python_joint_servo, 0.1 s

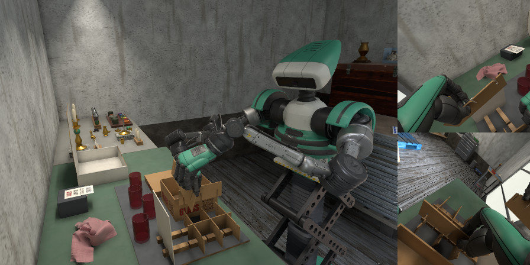R joints 71 23 -52 69 91 -81 -56, 566 -36 141, 0 7 -100, -2 100 7, 1, tips 15 36 125, 21 51 126, 4 53 124, -13 47 122, -28 49 110. L joints 80 30 -50 80 58 -71 32, 666 96 278, 8 -28 -96, -98 17 -13, 0, tips 15 -37 124, 21 -53 125, 4 -51 125, -12 -49 122, -28 -49 109. Torso joints 249. Base. Camera 975 748 651, -46 -84 -29, -87 49 -2
right.servo_j([1.234, 0.393, -0.901, 1.203, 1.582, -1.418, -0.974])
right.gripper.move(0.001)
right.move_thumb(0.015, 0.036, 0.125)
right.move_index(0.021, 0.051, 0.126)
right.move_middle(0.004, 0.053, 0.124)
right.move_ring(-0.013, 0.047, 0.122)
right.move_little(-0.028, 0.049, 0.110)
left.servo_j([1.394, 0.529, -0.873, 1.394, 1.019, -1.235, 0.565])
left.gripper.move(0.000)
left.move_thumb(0.015, -0.037, 0.124)
left.move_index(0.021, -0.053, 0.125)
left.move_middle(0.004, -0.051, 0.125)
left.move_ring(-0.012, -0.049, 0.122)
left.move_little(-0.028, -0.049, 0.109)
torso.move(0.249)
base.move(0.000, 0.000, 0.000)

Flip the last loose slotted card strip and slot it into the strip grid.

right.servo_j([1.225, 0.385, -0.906, 1.197, 1.574, -1.401, -0.981])
right.gripper.move(0.000)
right.move_thumb(0.015, 0.042, 0.123)
right.move_index(0.021, 0.047, 0.125)
right.move_ring(-0.012, 0.046, 0.121)
right.move_little(-0.027, 0.049, 0.109)
left.servo_j([1.437, 0.546, -0.830, 1.347, 1.111, -1.230, 0.533])
left.gripper.move(0.001)
left.move_thumb(0.015, -0.041, 0.123)
left.move_index(0.021, -0.051, 0.125)
left.move_ring(-0.012, -0.048, 0.122)
